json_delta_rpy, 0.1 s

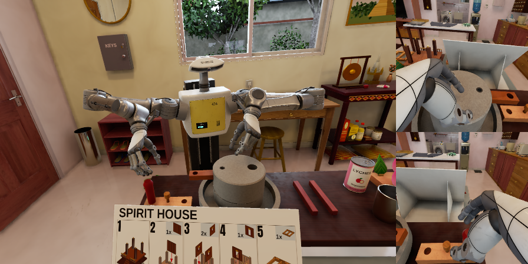R 570 -320 179, 32 44 -84, 85 -52 5, 56, tips 13 15 134, 25 87 136, 7 87 135, -11 87 131. L 593 -9 213, 6 -62 -78, -100 -6 -3, 24, tips 14 -23 134, 17 -79 136, 6 -47 80, -11 -43 72. Base. Camera 1190 -240 570, -90 14 -41, 19 98 -7

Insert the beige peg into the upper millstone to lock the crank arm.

{"right": {"position": {"x": -5.9, "y": -18.6, "z": -7.5}, "rotation": {"roll": 2.0, "pitch": -1.1, "yaw": -2.9}}, "left": {"position": {"x": 1.2, "y": -23.2, "z": -3.6}, "rotation": {"roll": 1.2, "pitch": 0.0, "yaw": -0.9}, "grip": 0.17, "thumb": {"thumb_x": 0.2, "thumb_y": -2.0, "thumb_z": 0.0}, "index": {"index_x": 0.1, "index_y": 1.0, "index_z": 0.0}}}
